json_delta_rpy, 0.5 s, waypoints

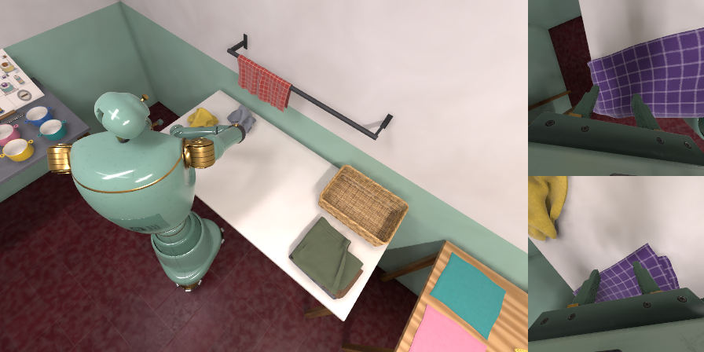R 395 -83 71, 34 7 -94, -87 -36 -34, 58. L 462 103 69, 32 7 -94, -88 -35 -33, 58. Base. Camera -544 -381 1288, 50 -10 -86, -9 -99 6

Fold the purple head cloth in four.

{"right": {"position": {"x": -17.6, "y": 21.1, "z": -6.2}, "rotation": {"roll": -2.9, "pitch": 10.1, "yaw": 11.9}, "grip": 0.59}, "left": {"position": {"x": 11.1, "y": -6.1, "z": -6.8}, "rotation": {"roll": -2.6, "pitch": 9.6, "yaw": 11.9}, "grip": 0.58}}
